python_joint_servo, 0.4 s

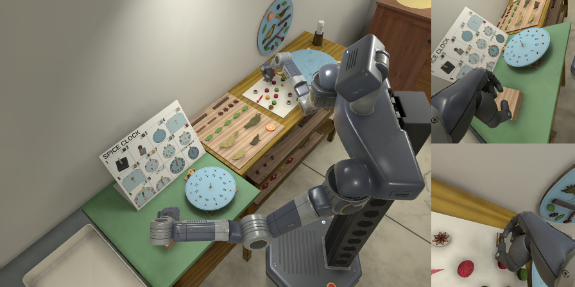R joints 85 43 -21 54 21 -58 -11, 278 -766 27, 0 0 -100, 52 -85 0, 3, tips 18 34 106, 19 59 108, 7 44 65, -10 41 58, -21 42 52. L joints 15 63 -4 41 42 -103 -84, 615 218 158, 0 0 -100, -14 99 0, 9, tips 17 -30 106, 18 -64 108, 7 -44 74, -10 -40 66, -21 -39 60. Torso joints 607. Base. Camera 353 738 1296, 11 -62 -77, -99 -9 -7
right.servo_j([1.482, 0.743, -0.361, 0.935, 0.359, -1.004, -0.200])
right.gripper.move(0.003)
right.move_thumb(0.018, 0.034, 0.106)
right.move_index(0.019, 0.059, 0.108)
right.move_middle(0.007, 0.044, 0.065)
right.move_ring(-0.010, 0.041, 0.058)
right.move_little(-0.021, 0.042, 0.052)
left.servo_j([0.254, 1.105, -0.074, 0.709, 0.731, -1.797, -1.471])
left.gripper.move(0.009)
left.move_thumb(0.017, -0.030, 0.106)
left.move_index(0.018, -0.064, 0.108)
left.move_middle(0.007, -0.044, 0.074)
left.move_ring(-0.010, -0.040, 0.066)
left.move_little(-0.021, -0.039, 0.060)
torso.move(0.607)
base.move(0.000, 0.000, 0.000)

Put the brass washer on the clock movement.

right.servo_j([1.448, 0.506, -0.391, 1.333, 0.210, -1.154, -0.037])
right.gripper.move(0.000)
right.move_thumb(0.018, 0.037, 0.104)
right.move_index(0.019, 0.054, 0.106)
right.move_ring(-0.010, 0.042, 0.057)
left.servo_j([0.254, 1.104, -0.074, 0.710, 0.731, -1.797, -1.471])
left.move_middle(0.007, -0.044, 0.073)
